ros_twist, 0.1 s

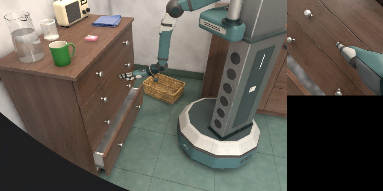R 366 486 488, 24 36 -90, 50 75 43, 27, tips 55 104 74, 27 141 100, 6 150 107. Camera -738 991 1325, 70 -37 -61, -48 -88 -2

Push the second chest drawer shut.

twist: {linear: {x: 0.000, y: 0.006, z: 0.001}, angular: {x: 0.00, y: 0.00, z: 0.00}}
gripper: {position: 0.030}
thumb: {thumb_x: 0.000, thumb_y: 0.000, thumb_z: 0.000}
index: {index_x: 0.000, index_y: 0.000, index_z: 0.000}
middle: {middle_x: -0.010, middle_y: 0.010, middle_z: -0.019}
